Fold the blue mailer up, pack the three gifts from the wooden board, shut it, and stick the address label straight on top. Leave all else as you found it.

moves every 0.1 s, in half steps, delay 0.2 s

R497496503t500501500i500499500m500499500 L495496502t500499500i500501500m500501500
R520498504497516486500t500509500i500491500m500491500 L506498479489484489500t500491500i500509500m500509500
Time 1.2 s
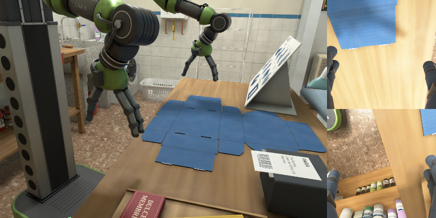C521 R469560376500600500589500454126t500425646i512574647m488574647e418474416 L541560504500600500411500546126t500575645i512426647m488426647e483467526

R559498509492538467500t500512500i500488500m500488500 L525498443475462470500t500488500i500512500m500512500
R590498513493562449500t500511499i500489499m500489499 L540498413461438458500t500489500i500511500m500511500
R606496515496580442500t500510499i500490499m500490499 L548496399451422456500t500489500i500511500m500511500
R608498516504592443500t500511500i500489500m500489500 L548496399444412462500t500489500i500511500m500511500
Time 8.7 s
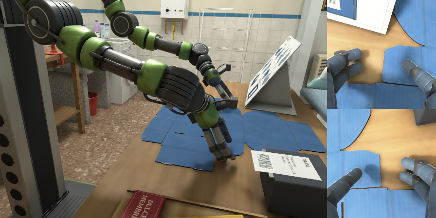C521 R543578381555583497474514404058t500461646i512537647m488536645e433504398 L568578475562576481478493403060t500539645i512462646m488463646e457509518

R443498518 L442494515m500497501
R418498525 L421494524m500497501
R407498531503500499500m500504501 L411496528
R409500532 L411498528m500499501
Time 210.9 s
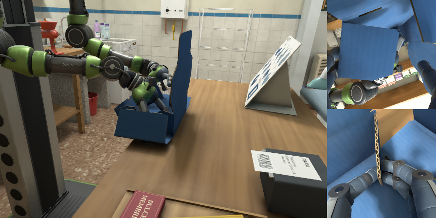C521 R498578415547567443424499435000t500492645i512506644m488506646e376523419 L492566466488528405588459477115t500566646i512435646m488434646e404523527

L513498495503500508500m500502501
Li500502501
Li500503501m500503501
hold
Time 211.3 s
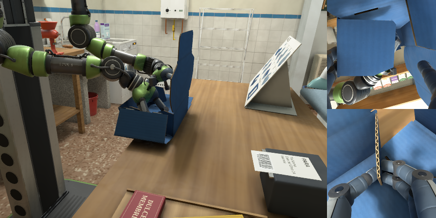C521 R499578415547567443424499435000t500492645i512506644m488505646e376523419 L496565465487530406591466476116t500566646i512433646m488433646e407523527

Li500504501
Lm500504501
R494522498 Li500504501
R494528498t500522488i500484494 Li500504501
Rt500523487m500482491 L506500500501502498500
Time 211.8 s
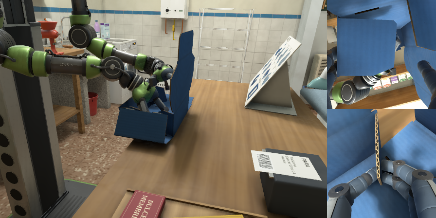C521 R499578415547567443424499435000t500492645i512506644m488505646e376523419 L496565465486531406591466476115t500566646i512434646m488434647e408523527

L513502501500506500500m500503500
L517502500501506503500
L519502497502504505500m500502500
L514502497502502505500m500501500
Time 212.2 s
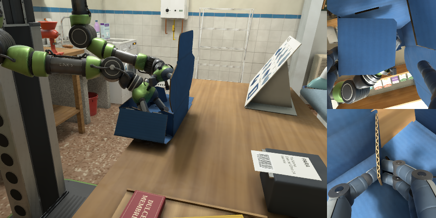C521 R499578415548567443424499435000t500492644i512506645m488505646e376523420 L496565465485531406590466474114t500566646i512435647m488436647e409523527

Li500504501
Li500504501
hold
Lm500500501
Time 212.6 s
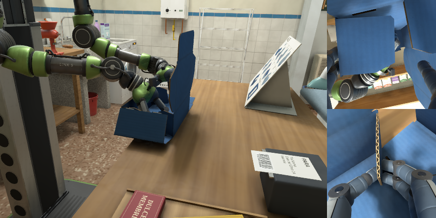C521 R499578415548567443424499435000t500492644i512506645m488505646e376523420 L498565465482531407591469472114t500566646i512434647m488436647e412523527

L503502499501500503500
L505508498504500512500
L508514497508500523500m500500499
L508516497508500527500i500505501
L507514499508500523500
L504510500505500515500
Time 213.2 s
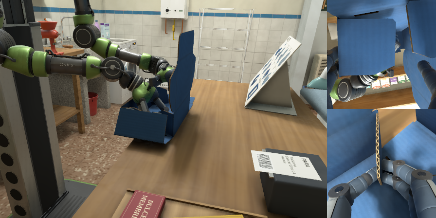C521 R499578415548567443424499435000t500492644i512506645m488505646e376523420 L499566465480531407593475472114t500566646i512435647m488435647e413523527

hold
Li500503501m500501501
hold
hold
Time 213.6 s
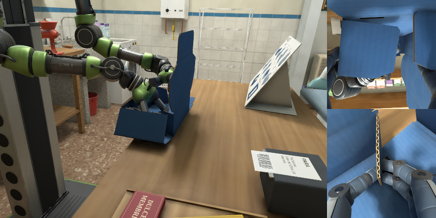C521 R499578415548567443424499435000t500492644i512506645m488505646e376523420 L499568465477532408595486471114t500566646i512436647m488434646e415523527

L501508492501490503500m500502501
L498510484502482501500
L498512480502476501500
L496510479500474500500m500503501
L498508478499472502500i500503500
